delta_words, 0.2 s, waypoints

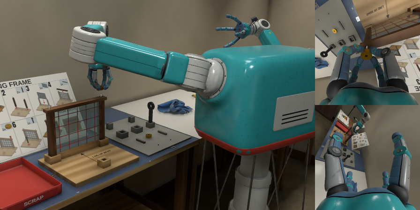R 336 148 1691, -89 7 -46, -46 -7 88, 126, tips 0 -73 123, 72 0 123, 0 72 123, -72 0 123. L -210 341 1318, 2 100 7, -32 8 -94, 23, tips 0 15 124, 20 0 123, 0 -21 125, -19 0 123. Base. Camera 599, 1 30 95, 100 -4 0

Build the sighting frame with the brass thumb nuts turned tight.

R right 0 tipaway 0 L left 1 down 3 away 1 tipaway 0 close 15t500496499i498500500m500506498r504500500 B500500500
